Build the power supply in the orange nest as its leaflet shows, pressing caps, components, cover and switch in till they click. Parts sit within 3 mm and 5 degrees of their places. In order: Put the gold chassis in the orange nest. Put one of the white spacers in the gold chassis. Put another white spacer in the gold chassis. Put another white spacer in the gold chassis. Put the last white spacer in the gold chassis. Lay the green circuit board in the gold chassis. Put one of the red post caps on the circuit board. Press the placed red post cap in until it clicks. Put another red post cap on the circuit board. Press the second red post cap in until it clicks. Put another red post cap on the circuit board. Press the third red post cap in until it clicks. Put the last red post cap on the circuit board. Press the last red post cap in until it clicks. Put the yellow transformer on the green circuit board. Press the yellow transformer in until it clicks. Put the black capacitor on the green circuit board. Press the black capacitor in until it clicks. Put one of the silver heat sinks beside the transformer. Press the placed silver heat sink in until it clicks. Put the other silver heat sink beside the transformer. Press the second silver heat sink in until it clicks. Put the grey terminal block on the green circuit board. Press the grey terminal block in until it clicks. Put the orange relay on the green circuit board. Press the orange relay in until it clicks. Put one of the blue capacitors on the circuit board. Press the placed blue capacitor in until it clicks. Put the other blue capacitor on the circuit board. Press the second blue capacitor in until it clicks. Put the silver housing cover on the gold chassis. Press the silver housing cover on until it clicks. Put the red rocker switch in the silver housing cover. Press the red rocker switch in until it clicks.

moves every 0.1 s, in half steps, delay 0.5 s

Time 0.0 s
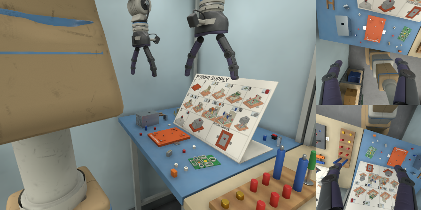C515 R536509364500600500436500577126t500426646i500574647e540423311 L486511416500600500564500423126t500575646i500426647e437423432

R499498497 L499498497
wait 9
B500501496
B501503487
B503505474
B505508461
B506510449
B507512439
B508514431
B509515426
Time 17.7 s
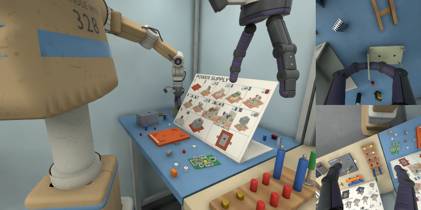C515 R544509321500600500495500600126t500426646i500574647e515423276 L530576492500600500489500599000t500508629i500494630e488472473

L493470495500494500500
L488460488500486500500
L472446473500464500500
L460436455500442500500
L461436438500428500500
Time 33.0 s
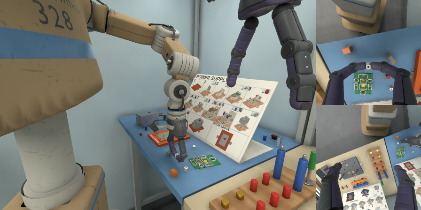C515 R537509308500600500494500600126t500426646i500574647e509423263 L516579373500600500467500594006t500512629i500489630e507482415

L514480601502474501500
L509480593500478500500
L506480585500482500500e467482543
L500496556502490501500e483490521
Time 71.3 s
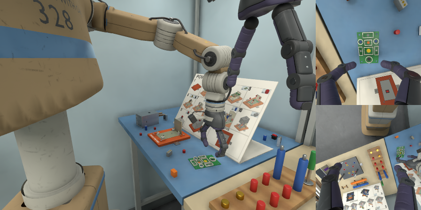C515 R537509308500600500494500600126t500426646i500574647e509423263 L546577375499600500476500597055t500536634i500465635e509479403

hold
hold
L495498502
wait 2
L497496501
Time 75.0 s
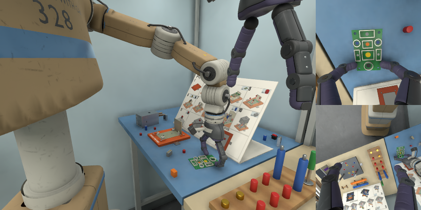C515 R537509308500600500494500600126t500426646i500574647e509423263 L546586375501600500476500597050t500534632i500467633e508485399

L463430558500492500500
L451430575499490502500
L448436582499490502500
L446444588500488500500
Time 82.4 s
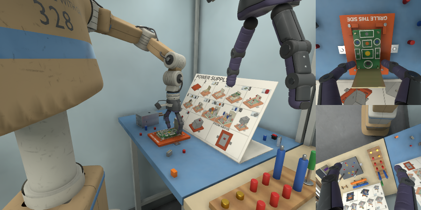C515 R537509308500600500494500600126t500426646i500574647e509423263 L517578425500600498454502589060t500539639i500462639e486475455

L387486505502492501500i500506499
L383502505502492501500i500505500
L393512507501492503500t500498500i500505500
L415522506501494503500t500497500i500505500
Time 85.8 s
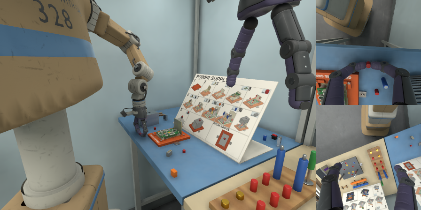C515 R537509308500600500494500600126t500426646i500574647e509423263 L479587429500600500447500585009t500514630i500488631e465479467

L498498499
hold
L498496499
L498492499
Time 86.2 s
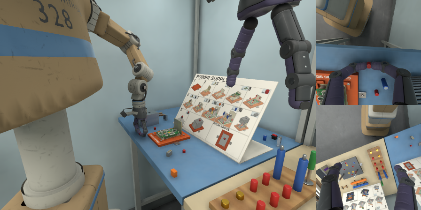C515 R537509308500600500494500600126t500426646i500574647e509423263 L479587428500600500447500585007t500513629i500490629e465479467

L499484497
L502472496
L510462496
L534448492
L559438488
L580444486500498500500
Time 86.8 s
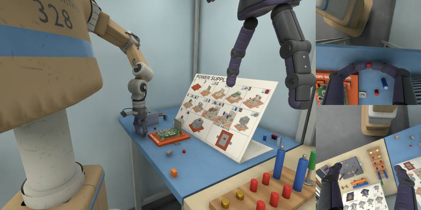C515 R537509308500600500494500600126t500426646i500574647e509423263 L479587429500600500447500585007t500513629i500489630e465479467

L596454484
L600466484502498501500e571482465
L601474482502498501500e574482457
L595482481
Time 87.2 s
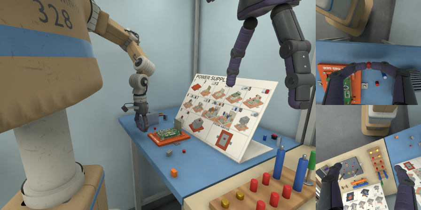C515 R537509308500600500494500600126t500426646i500574647e509423263 L482579428500600500447500585007t500513629i500489630e465475468

L590488481500498500500
L566496487
L543504490
L523520492
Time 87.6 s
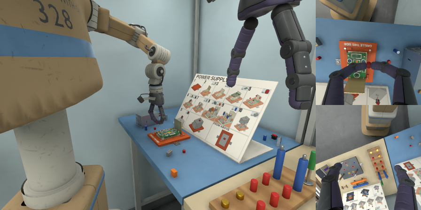C515 R537509308500600500494500600126t500426646i500574647e509423263 L501570425500600500446500584007t500513629i500489630e477471463

L506534496
L498534499
L496524498
L497510497
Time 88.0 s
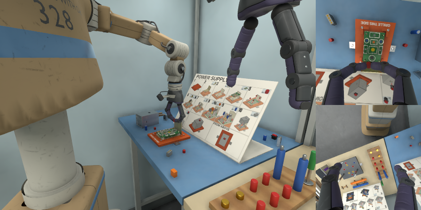C515 R537509308500600500494500600126t500426646i500574647e509423263 L521568421499600500444500583007t500513629i500489630e490470453

hold
hold
L498498499
hold
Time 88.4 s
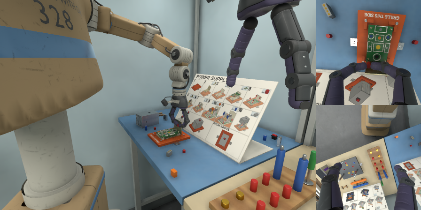C515 R537509308500600500494500600126t500426646i500574647e509423263 L523574421499600500444500583007t500513629i500489630e491473451

hold
hold
hold
hold
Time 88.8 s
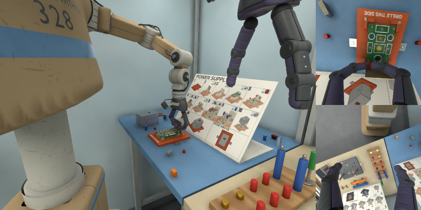C515 R537509308500600500494500600126t500426646i500574647e509423263 L523576421500600500444500583007t500513629i500489630e491475451

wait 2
L499502497
L499506497
L499506497
L498506499
L498506499
L496504498
L497502497
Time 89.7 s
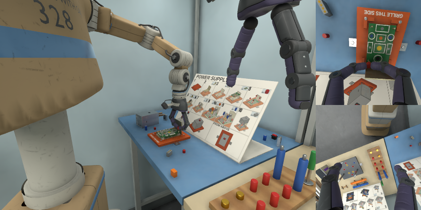C515 R537509308500600500494500600126t500426646i500574647e509423263 L523577421500600500444500583007t500513629i500489630e491475450

hold
L499498497
hold
hold
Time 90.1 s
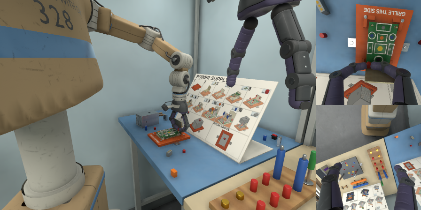C515 R537509308500600500494500600126t500426646i500574647e509423263 L523579421500600500444500583007t500513629i500489630e491476450

hold
Lt500498499i500503499
L496494498t500500499i500501500
Lt500502500i500498500
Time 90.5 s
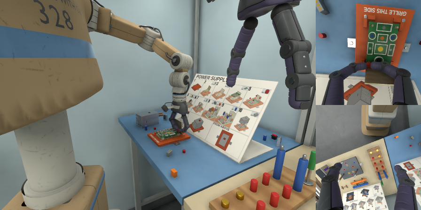C515 R537509308500600500494500600126t500426646i500574647e509423263 L523579421500600500444500583007t500513629i500489630e491477450

Lt500504500i500496500
L498490499
L498484499
L499484497i500498500
L499488497t500494501i500504501
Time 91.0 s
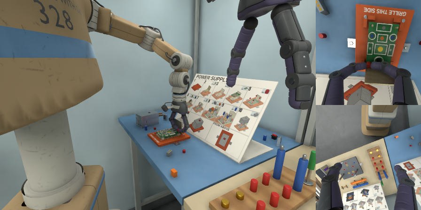C515 R537509308500600500494500600126t500426646i500574647e509423263 L523579421500600500444500583009t500514629i500489630e491476450

hold
Li500505500
Lt500496500i500505500
Lt500497500i500505500
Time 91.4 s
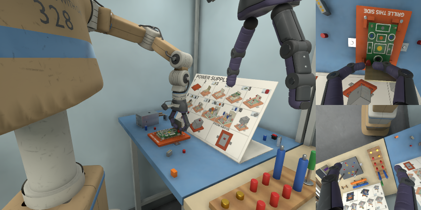C515 R537509308500600500494500600126t500426646i500574647e509423263 L523577421500600500444500583015t500517629i500485630e491475450

Lt500497500i500505500
Lt500496500i500505500
Lt500496500
Lt500494496i500511493
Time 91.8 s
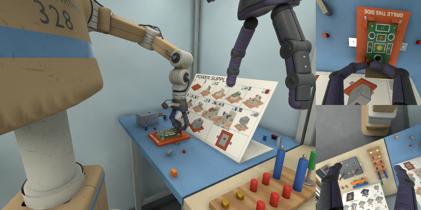C515 R537509308500600500494500600126t500426646i500574647e509423263 L523577421500600500444500583004t500511630i500490631e491475450

Lt500496497i500508495
Lt500498498i500505497
L496498498t500499499i500504498
L496502498t500499499i500503498
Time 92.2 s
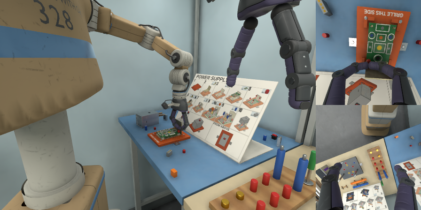C515 R537509308500600500494500600126t500426646i500574647e509423263 L523577421500600500444500583000t500507631i500494632e491475450

L498506499
L496508498
L494512498t500499499
L494516500t500489493i500517488
L494520500t500480485i500529474
L494522500500500500500t500475480i500534465
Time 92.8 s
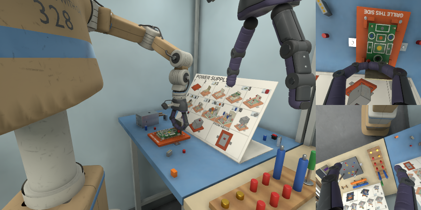C515 R537509308500600500494500600126t500426646i500574647e509423263 L523577421500600500444500583000t500508630i500495631e491475450

L492522499i500534468
Lt500476482
hold
hold
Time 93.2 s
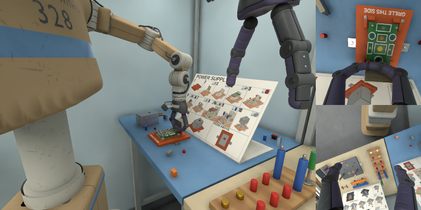C515 R537509308500600500494500600126t500426646i500574647e509423263 L523579421500600500444500583000t500507627i500496628e491477450

hold
hold
hold
L496502498t500479485i500532473
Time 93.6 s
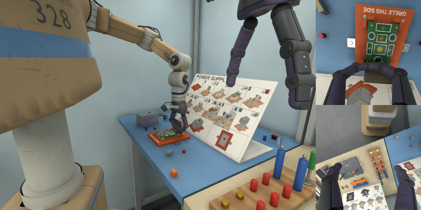C515 R537509308500600500494500600126t500426646i500574647e509423263 L523579421501600500444501583000t500506626i500495627e491477450

L499484497t500489494i500518488
L500472496t500504501i500498500e504478502
L499464497t500509502i500490502
L497456497
L496452494i500492502
L494460482
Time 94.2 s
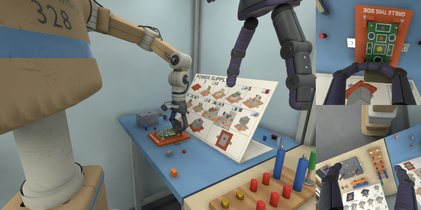C515 R538510308500600500494500600126t500426646i500574647e509423263 L523578421500600500445500583000t500506628i500496629e491476450

L493470465500504500500t500505500i500494500
L496486431500524500500
L500500402502544501500
L505514389502556501500
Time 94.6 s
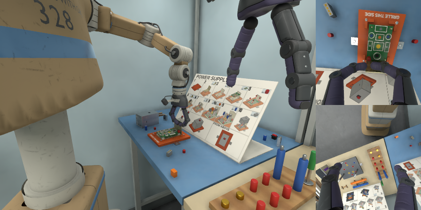C515 R537509308500600500494500600126t500426646i500574647e509423263 L523571421500600500444500583009t500514630i500488630e491472452

L508524388500560500500e554518412
L507536412500552500500e542520420
L502542442500536500500
L499538471498518499500
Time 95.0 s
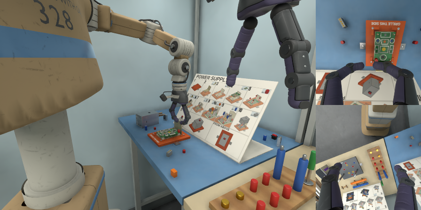C515 R537509308500600500494500600126t500426646i500574647e509423263 L523567408500600500458500591020t500519630i500482630e496470446

L499526491499506497500
L498514499
hold
hold
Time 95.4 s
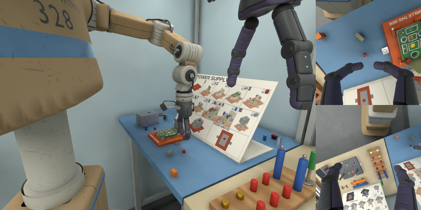C515 R537509308500600500494500600126t500426646i500574647e509423263 L524574390500600501494499600021t500519630i500481630e505475429

hold
hold
hold
hold
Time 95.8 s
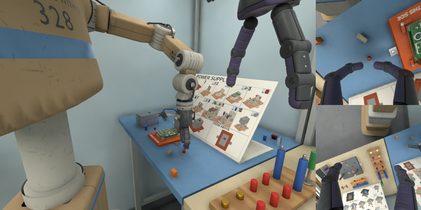C515 R537509308500600500494500600126t500426646i500574647e509423263 L524579388500600500497500600021t500519630i500481630e505478428

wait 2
L498504499
L497510501
L497520501
L498524499
L499524497
L498518499500500500500t500494500i500505500
L496514498
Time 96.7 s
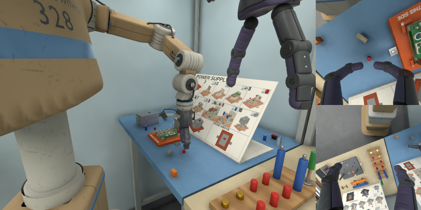C515 R537509308500600500494500600126t500426646i500574647e509423263 L524579389500600500496500600021t500519630i500481630e505478428

L496508498i500505500
L498504499t500497500i500505500
Lt500498500i500505500
Lt500497500i500502500
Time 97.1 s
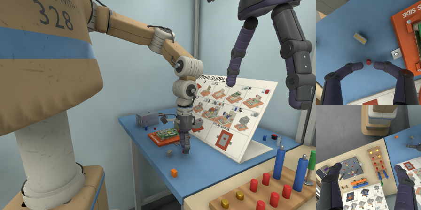C515 R537509308500600500494500600126t500426646i500574647e509423263 L524585389500600500496500600021t500519630i500481630e504482426

Lt500501499i500502499
Lt500499498i500505497
Lt500497497i500508495
Li500507496
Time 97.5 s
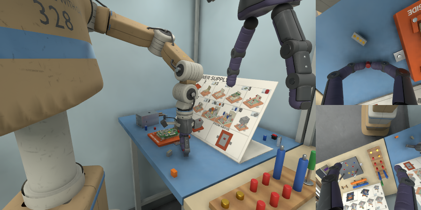C515 R537509308500600500494500600126t500426646i500574647e509423263 L524587389500600500496500600010t500513630i500487631e504483426

L496500498t500495498i500507497
hold
hold
L498498499
hold
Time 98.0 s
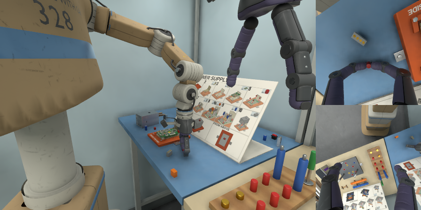C515 R537509308500600500494500600126t500426646i500574647e509423263 L524587389500600500496500600007t500513629i500490630e504483426

hold
L498492499
L498484499
L497474503
L494464508500498500500
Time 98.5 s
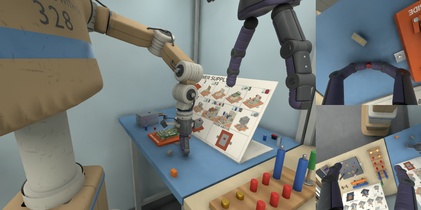C515 R537509308500600500494500600126t500426646i500574647e509423263 L524587389500600500496500600007t500513629i500489630e504483426

L486450533500492500500
L477442560500486500500
L471444579499480502500
L469448593499476502500e456456579
L471458601500476500500
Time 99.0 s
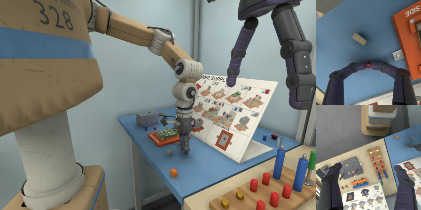C515 R537509308500600500494500600126t500426646i500574647e509423263 L524584389500600500496500600007t500513629i500489630e504480428

L476468598500476500500
L486476596502480501500
L495484585502486501500
L502498562
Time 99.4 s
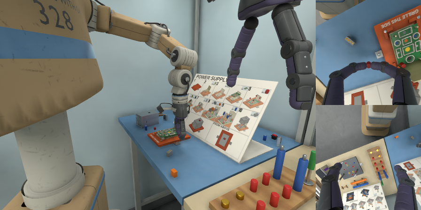C515 R537509308500600500494500600126t500426646i500574647e509423263 L520572403500600500484500599007t500513629i500489630e496472445

L506512537
L505528519
L500536504
L498534499
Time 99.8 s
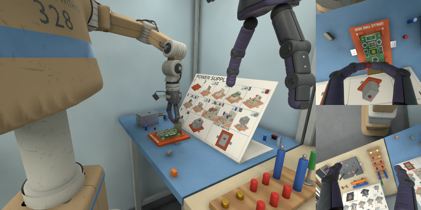C515 R537509308500600500494500600126t500426646i500574647e509423263 L516567421501600500470501596007t500513629i500489630e487468456

L497524497
L497510497
hold
hold
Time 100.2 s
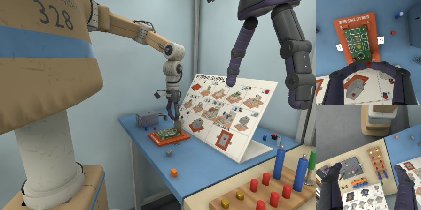C515 R537509308500600500494500600126t500426646i500574647e509423263 L518571431500600500468500595007t500513629i500489630e483470458

L499496497
hold
hold
hold
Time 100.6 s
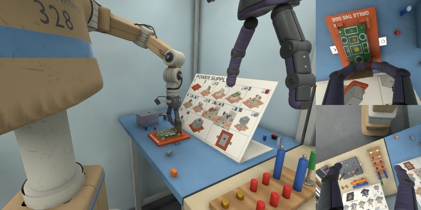C515 R537509308500600500494500600126t500426646i500574647e509423263 L518576431500600500468500595007t500513629i500489630e484472458

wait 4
L498502499
L498508499
L498510499
L498506499
L499504497500498500500
L499504497
L497502497500500500500
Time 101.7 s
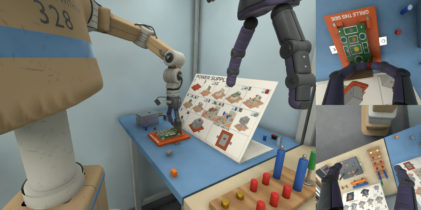C515 R537509308500600500494500600126t500426646i500574647e509423263 L518577432500600500468500595007t500513629i500489630e484473457

L496500498
hold
hold
hold
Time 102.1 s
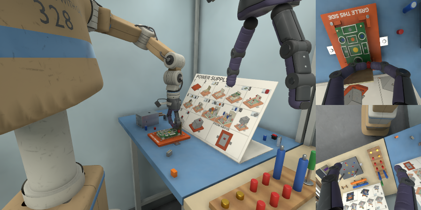C515 R537509308500600500494500600126t500426646i500574647e509423263 L518579432500600500467500594007t500513629i500489630e484474457

Lt500498499i500504498
L499494497t500500499i500501500
Lt500502500i500498500
Lt500504500i500496500
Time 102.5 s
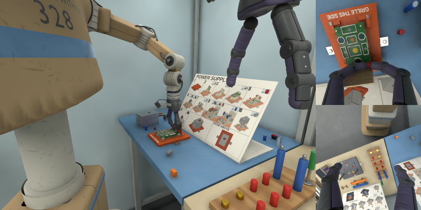C515 R537509308500600500494500600126t500426646i500574647e509423263 L518579432500600500468500595007t500513629i500489630e484474457

L496490498t500504500i500496500
L496484498i500497500
L499482497t500501500i500497500
L499486497t500494500i500505500
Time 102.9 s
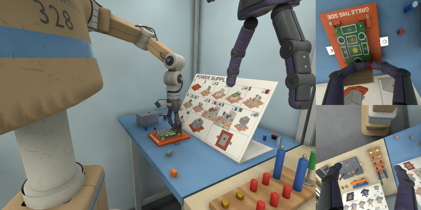C515 R537509308500600500494500600126t500426646i500574647e509423263 L518579432500600500468500595009t500514629i500489631e484474457

Lt500494501i500505500
L498498499
Lt500496500i500505500
L497498497t500497500i500505500
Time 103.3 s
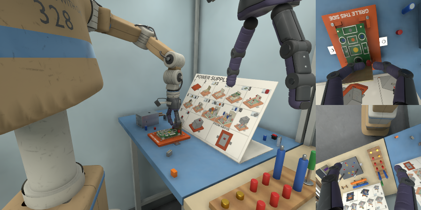C515 R537509308500600500494500600126t500426646i500574647e509423263 L518577432500600500468500595016t500518629i500485630e484473457

Lt500497500i500505500
Lt500496500i500505500
Lt500496500
Lt500500499i500501499
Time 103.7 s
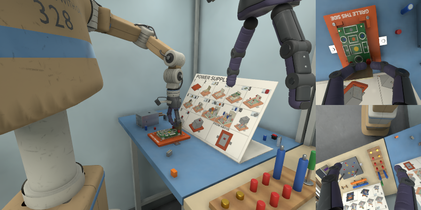C515 R537509308500600500494500600126t500426646i500574647e509423263 L518577432500600500468500595005t500511630i500490631e484473457

Lt500498498i500505497
hold
hold
L498500499
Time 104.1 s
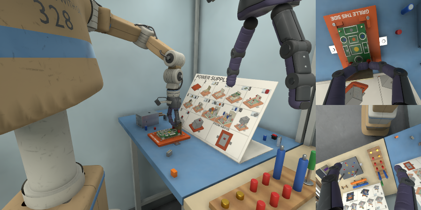C515 R537509308500600500494500600126t500426646i500574647e509423263 L518577431500600500468500595000t500508631i500494631e484473457

L498506499
L496510498
L494512498
L494516500t500489493i500517488
L494520500t500480485i500529475e511508489
L492522499t500475480i500534466
